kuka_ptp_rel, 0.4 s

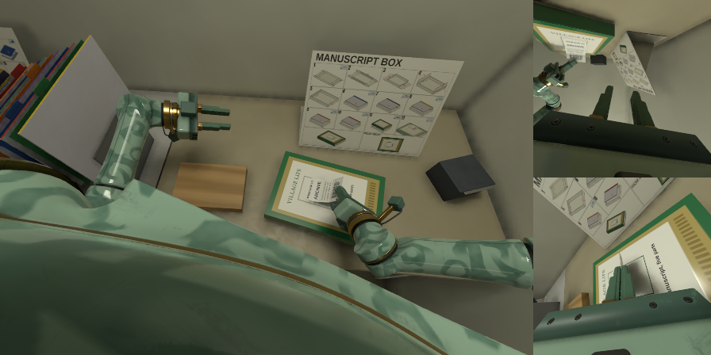R joints 63 31 -125 110 -6 -71 -11, 396 -61 910, 74 41 -54, 9 -85 -52, 0. L joints -1 21 21 94 120 -93 -63, 426 297 1003, 52 -80 -30, 85 48 22, 32. Torso joints 461. Base. Camera 88 25 1478, 41 18 -89, 41 -91 0

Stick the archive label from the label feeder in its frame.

R: PTP_REL {A1 -1.59, A2 0.72, A3 -0.93, A4 -3.52, A5 -4.52, A6 2.87, A7 2.11}
R: GRIP(0.0)
L: PTP_REL {A1 -0.03, A2 -0.01, A3 0.00, A4 0.07, A5 -0.01, A6 0.02, A7 0.02}
